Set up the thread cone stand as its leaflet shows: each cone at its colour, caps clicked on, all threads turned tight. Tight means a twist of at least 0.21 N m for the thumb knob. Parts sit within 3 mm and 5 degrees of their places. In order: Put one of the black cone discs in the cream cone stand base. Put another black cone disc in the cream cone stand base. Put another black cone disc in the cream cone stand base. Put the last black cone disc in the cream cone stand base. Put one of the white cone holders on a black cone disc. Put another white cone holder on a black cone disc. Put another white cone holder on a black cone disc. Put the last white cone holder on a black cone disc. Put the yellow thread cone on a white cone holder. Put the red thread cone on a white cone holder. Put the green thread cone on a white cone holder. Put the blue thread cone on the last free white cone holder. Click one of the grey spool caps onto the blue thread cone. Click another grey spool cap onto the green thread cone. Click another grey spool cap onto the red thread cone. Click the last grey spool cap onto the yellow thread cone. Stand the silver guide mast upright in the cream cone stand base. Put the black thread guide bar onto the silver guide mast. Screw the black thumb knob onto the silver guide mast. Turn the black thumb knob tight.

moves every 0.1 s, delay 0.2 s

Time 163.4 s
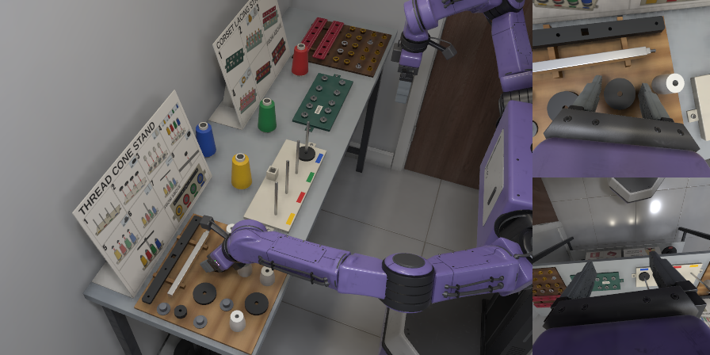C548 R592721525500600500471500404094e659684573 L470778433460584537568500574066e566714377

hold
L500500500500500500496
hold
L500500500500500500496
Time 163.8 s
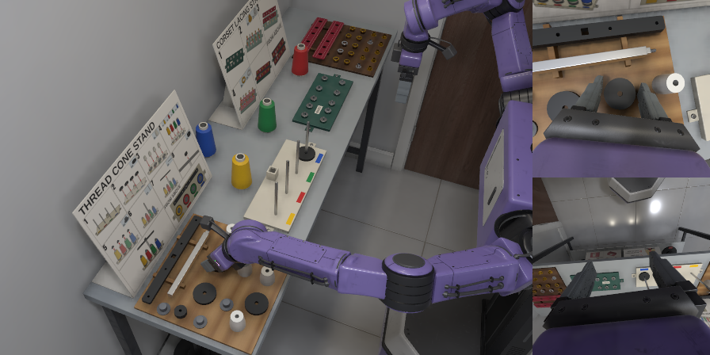C548 R592721525500600500471500404094e659684573 L470778433460584537567500574058e566714377

hold
L500500500500500500496
hold
L500500500500500500496
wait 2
L500490501e501493502
L501479502e502487502
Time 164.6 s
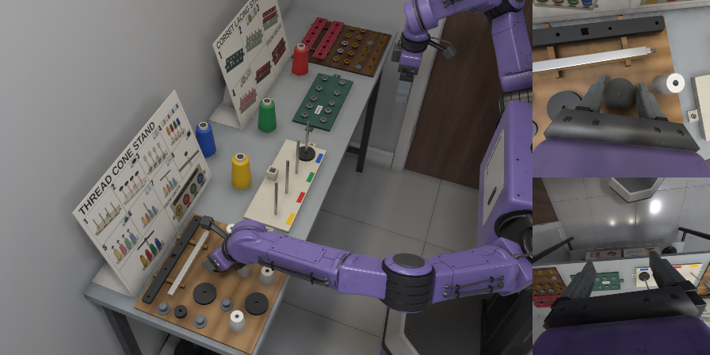C548 R592721525500600500471500404094e659684573 L470778433460584537567500574055e566714377

L502463509500499500500
L503454517500498500500
L506454533
L508460547500497500500
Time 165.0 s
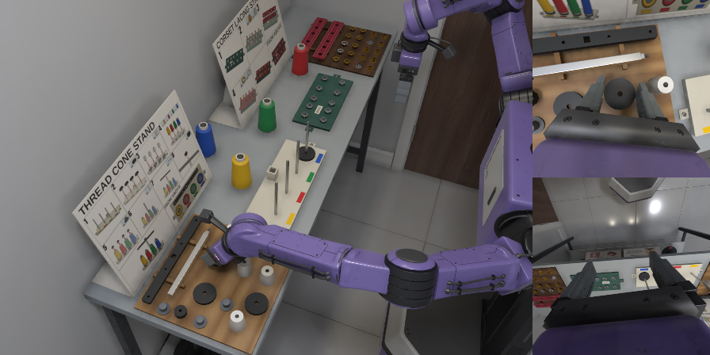C548 R592721525500600500471500404094e659684573 L470773434460584537567500574055e566710378

L513468559
L517474564500497500500
L523477565
L528478563500498500500
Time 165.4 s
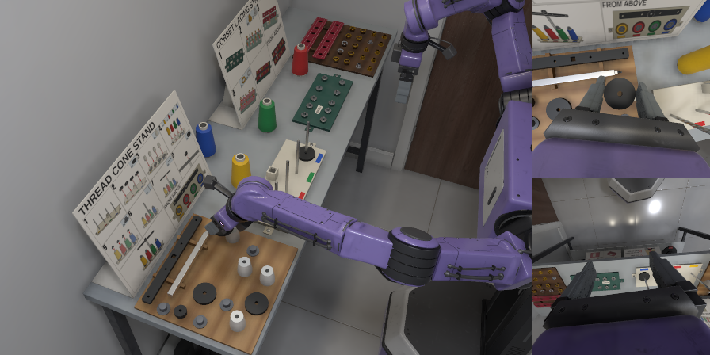C548 R592721525500600500471500404094e659684573 L473759450459584535565500576055e567703385

L532478561500498500500
L537478559500498500500e511476531
L541479556500497500500
L544480553500497500500
